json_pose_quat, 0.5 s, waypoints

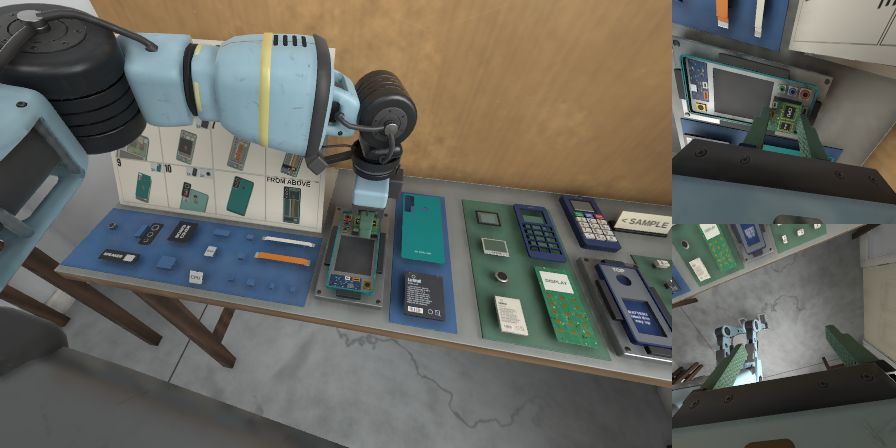R 286 -408 286, 0 0 -100, 0 -100 0, 110. L 542 59 35, -1 1 -100, 99 11 -1, 37. Base. Head 16 50. Camera 215 21 415, 62 18 -77, 28 -96 0
{"right": {"position": [0.286, -0.408, 0.286], "rotation": [0.000, 1.000, 0.000, 0.000], "gripper": 0.110}, "left": {"position": [0.542, 0.059, 0.035], "rotation": [0.006, -0.669, -0.744, 0.000], "gripper": 0.037}, "base": [0.000, 0.000, 0.000], "head": [0.279, 0.872]}

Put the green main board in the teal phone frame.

{"left": {"position": [0.543, 0.059, 0.031], "gripper": 0.035}}
